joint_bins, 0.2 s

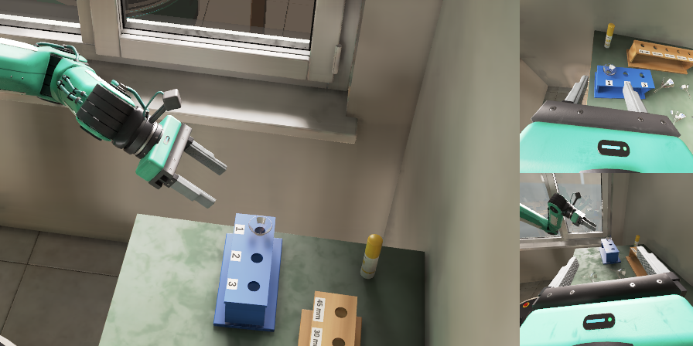R joints 28 25 0 98 -73 81 -65, 605 -201 209, 15 99 -7, 97 -14 18, 110. L joints 31 41 -32 131 19 -82 -134, 595 217 152, 83 -9 -55, -9 -100 3, 66. Torso joints 580. Camera 743 -703 1221, -5 67 -74, 99 13 5

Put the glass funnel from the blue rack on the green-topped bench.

128 128 128 128 128 128 128 255 133 117 120 112 122 127 121 153 128
